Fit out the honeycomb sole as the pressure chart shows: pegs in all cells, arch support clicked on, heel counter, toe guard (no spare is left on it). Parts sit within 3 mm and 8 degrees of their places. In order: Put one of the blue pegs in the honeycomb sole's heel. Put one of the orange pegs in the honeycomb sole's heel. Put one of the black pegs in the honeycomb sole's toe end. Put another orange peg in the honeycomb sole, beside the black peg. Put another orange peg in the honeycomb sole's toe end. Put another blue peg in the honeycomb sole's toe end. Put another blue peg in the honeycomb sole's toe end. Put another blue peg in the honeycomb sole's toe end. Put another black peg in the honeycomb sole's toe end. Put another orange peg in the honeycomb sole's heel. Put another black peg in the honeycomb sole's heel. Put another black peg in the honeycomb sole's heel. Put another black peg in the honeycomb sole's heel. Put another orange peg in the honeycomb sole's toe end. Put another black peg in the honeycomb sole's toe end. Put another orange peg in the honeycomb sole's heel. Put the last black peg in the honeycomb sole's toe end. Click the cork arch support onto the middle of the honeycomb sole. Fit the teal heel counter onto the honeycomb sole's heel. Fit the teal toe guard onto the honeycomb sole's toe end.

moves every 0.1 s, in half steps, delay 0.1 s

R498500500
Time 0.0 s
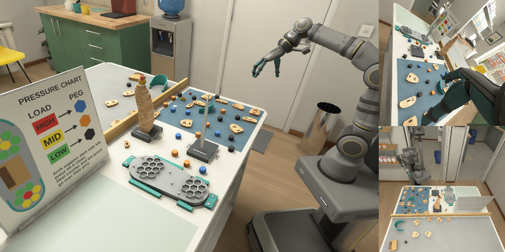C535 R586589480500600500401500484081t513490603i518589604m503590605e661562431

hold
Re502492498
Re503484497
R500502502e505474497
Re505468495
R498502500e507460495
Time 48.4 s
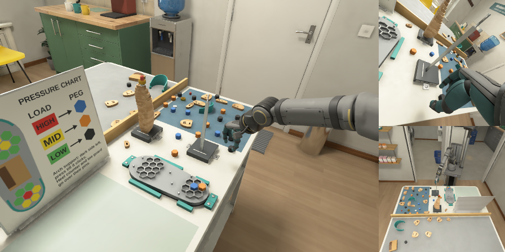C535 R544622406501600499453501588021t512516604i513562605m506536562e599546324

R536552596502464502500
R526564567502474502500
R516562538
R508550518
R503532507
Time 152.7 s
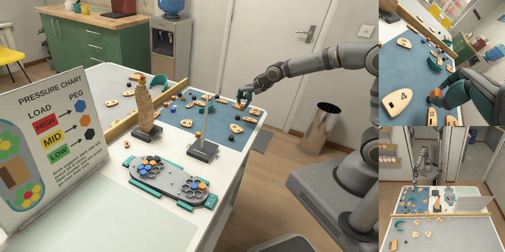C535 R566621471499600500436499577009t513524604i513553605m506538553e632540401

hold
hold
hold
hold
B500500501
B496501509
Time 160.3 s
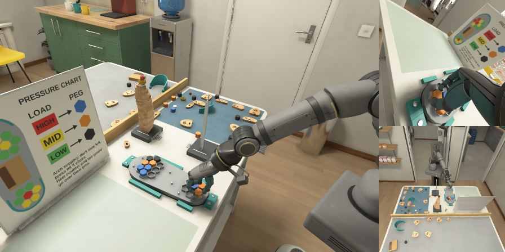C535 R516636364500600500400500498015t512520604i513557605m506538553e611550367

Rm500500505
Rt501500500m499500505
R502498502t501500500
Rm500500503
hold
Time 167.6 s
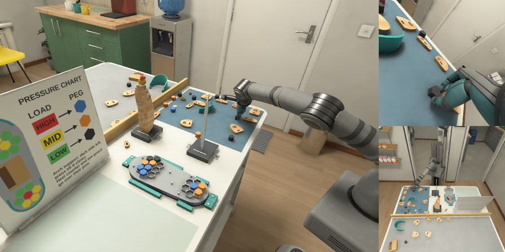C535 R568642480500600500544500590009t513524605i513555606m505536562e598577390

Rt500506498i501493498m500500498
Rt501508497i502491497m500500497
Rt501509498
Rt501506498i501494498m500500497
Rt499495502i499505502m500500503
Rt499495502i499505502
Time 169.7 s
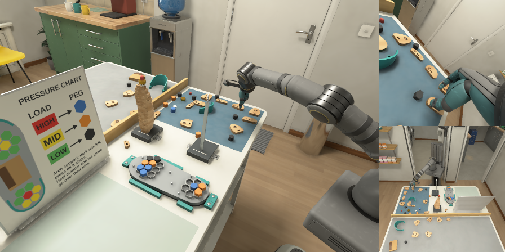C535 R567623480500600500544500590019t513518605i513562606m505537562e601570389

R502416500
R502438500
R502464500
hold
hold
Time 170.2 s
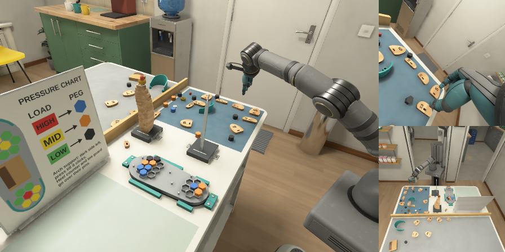C535 R568607480500600500544500590021t513517605i512563606m505537562e604566391

hold
hold
hold
hold
R502500502
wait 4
R503506503
R509520506498502498500
R514542511497504495500e505506513
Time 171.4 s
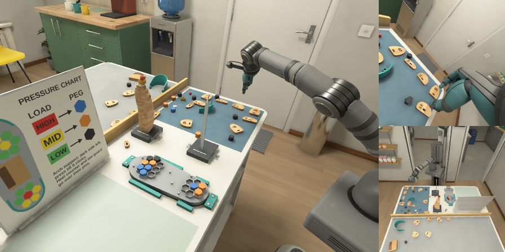C535 R568606480500600500544500590021t513517605i512563606m505537562e604567392

R517564516497504493500e509508525
R516582518497504493500e515508532
R511592515497500493500e517508535
R502594511e520510537
R490588506500494498500e522508538
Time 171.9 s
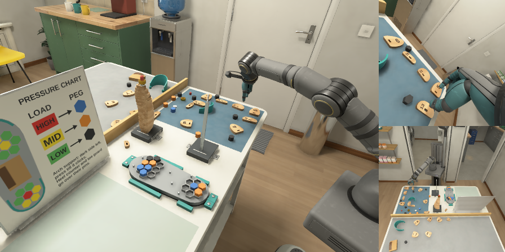C535 R570619483504600498546500589021t513517605i512563606m505537562e606568396

R479574501502490502500e523506536
R469558499503488507500e522504530
R468540497504488509500e519502525
R470526497504490509500e516500518
R480514498e512500511
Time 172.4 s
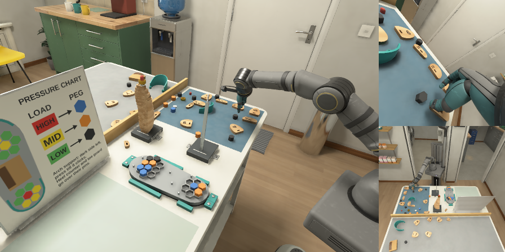C535 R567633483503600499541500591021t513517605i512563606m505537562e610570402

R488506497501496504500
R496502499
hold
hold
hold
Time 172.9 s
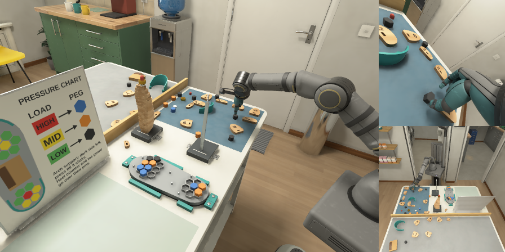C535 R564635483500600500538500593021t513517605i512563606m505537562e611570404

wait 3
R500512500
R498524498
R498534498500498500500
R498534498t500505500i500495500
R500528500t500507500i500493500
R502520500t500507500i500493500
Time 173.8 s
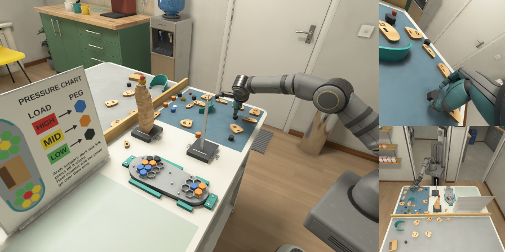C535 R564639482500600500537500593019t513517605i512562606m505537562e610571404

Rt500506499i500492499
Rt500502499i500496499
Rt500506498i501492498m500500499
Rt501510497i502489497m500500497
Rt501512497i502488497
Rm500500497
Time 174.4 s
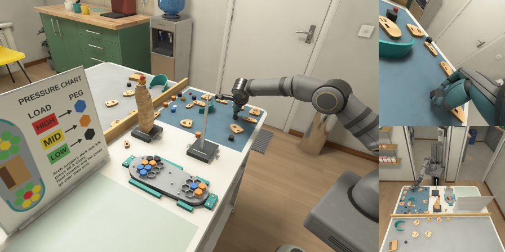C535 R564641482500600500537500593008t513524604i513554605m505537561e610572404

Rm500500497
hold
Rm500500497
hold
R500498500
R500482500m500500498
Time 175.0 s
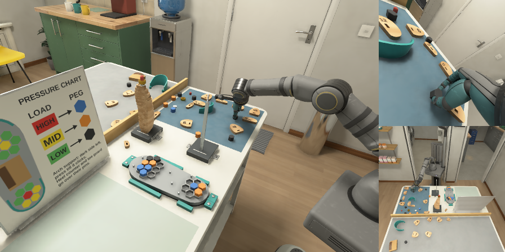C535 R564641482500600500537500593008t513524604i513553605m505537556e610572404

R500462500
R502426500500496500500
R502398500500490500500m500501498
R502376500500478500500
R500364500500466500500
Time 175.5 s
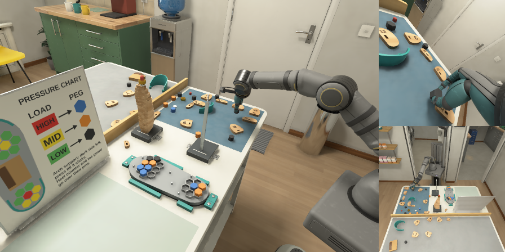C535 R564630482500600500534500594008t513524604i513553606m505537553e612568403

R502358500500460500500
R502358500500456500500
R502362500500456500500
R502370500500458500500
R502384500500468500500
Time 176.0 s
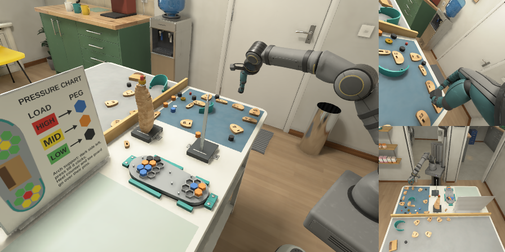C535 R564604482500600500508500600009t513524604i513553606m505538553e619558400

R502402500500476500500
R500426500
R502448500
R502470500
hold
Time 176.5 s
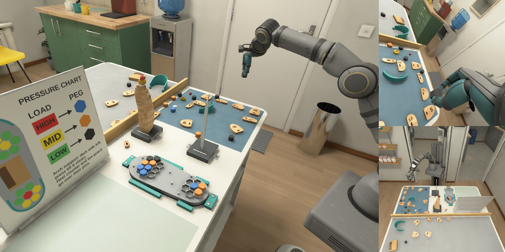C535 R564587482500600500495500600009t513524604i513553606m505538553e621556401

R500494500
hold
hold
hold
B500501501
B502506509
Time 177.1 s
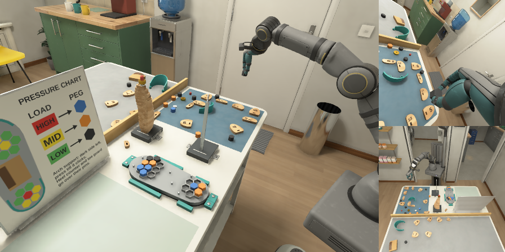C535 R564586482500600500495500600009t513524604i513553606m505538553e621557401

B506515524
B510526541
R494500499500500500500 B512534555
B513540564
B514542567
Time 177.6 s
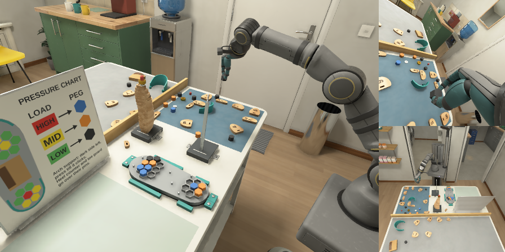C535 R535586463500600500482500598009t513524604i513553606m505538553e606557392

B514541565
B512536557
B510528545
B507518529
B503508513
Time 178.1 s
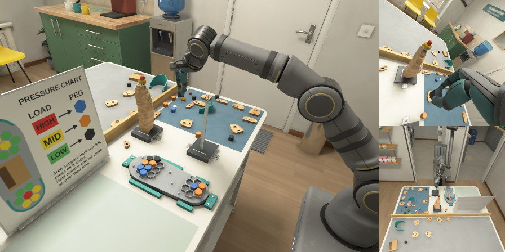C535 R497586426500600500462500592009t513524604i513553606m505538553e580557370

hold
hold
hold
hold
hold
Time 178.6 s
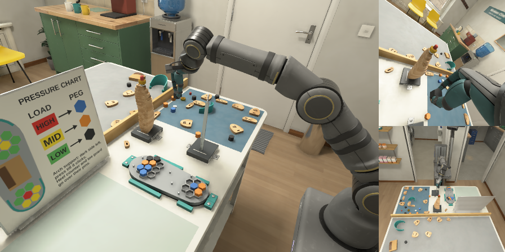C535 R496586424500600500461500592009t513524604i513553606m505538553e578557367

R502500498
R505508487
R509518469
R515536440500498500500
R521550415500496500500
R527560395500492500500
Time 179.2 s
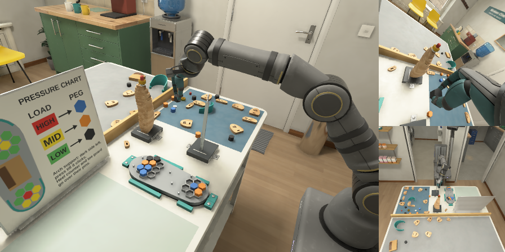C535 R497589420500600500461500592009t513524604i513553606m505538553e581553365

R532566386500490500500t502511497
R532570382498490500500
R533572380498490500500
R533572380498492498500
R531570380498492498500
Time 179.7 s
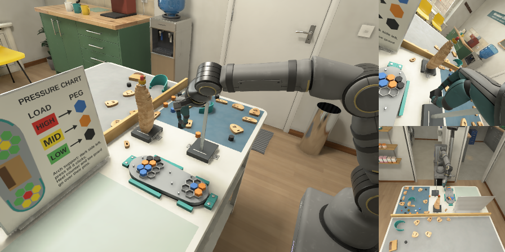C535 R502601399499600501455499590009t514524604i513553606m505538553e591543355

R531570380498490500500
R531572382498490500500
R528578392498490500500
R526582403
R520582427500494500500
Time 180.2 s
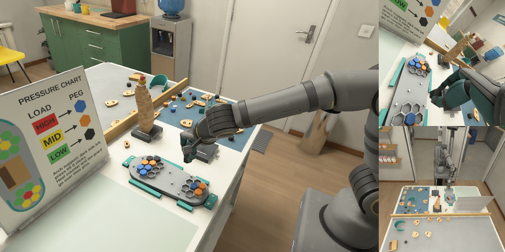C535 R508615375499600500450500587009t514524604i513553606m505538553e596539348

R516576448
R508562471
R505546485
R501528494
hold
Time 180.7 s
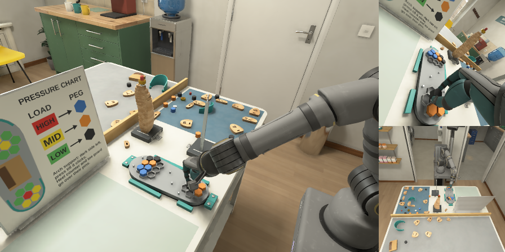C535 R510629365499600500448499585009t514524604i513553606m505538553e593541346

hold
hold
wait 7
R502506502500498498500
R502514502500496498500
R502516502
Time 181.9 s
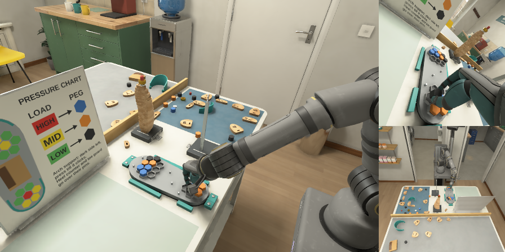C535 R510631364500600500448500585009t514524604i513553606m505538553e592541345

R502516502t500510497
R502514502
R502512502
R502510500
R500508500
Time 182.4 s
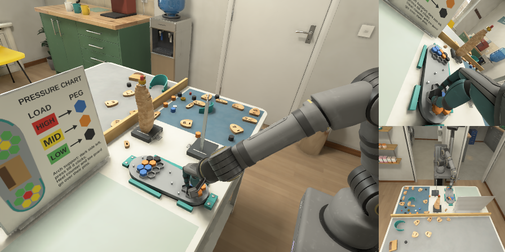C535 R511634365500600500446500584009t514524604i513553605m505538553e591542346

R500510502
R502510502
hold
hold
hold
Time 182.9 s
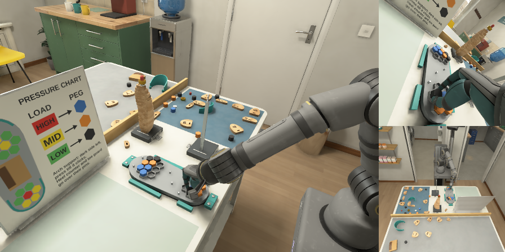C535 R511636364500600500446500584009t514524604i513553605m505538553e590542346

R500500502
hold
hold
Rt500506499i501495499
Rt500501500i500500501
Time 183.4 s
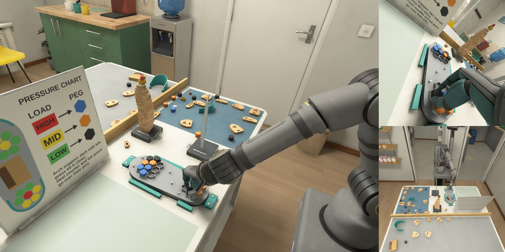C535 R511636364500600500446500584009t514524604i513553605m505538553e590542346

Rt500499500i500501500
Rt500498500i500501500
Rt500498500i500502499
Rt500497500i500503500
Rt500493500i500508500m500499504
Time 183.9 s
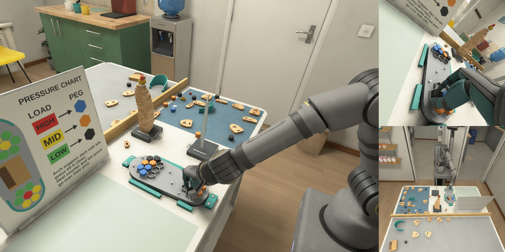C535 R511636365500600500446500584012t513522604i513555606m505538553e590542346

Rt500495500m500500505
Rm500500506
Ri500501499m500500505
Rm500499504
Rt499500500m500499503
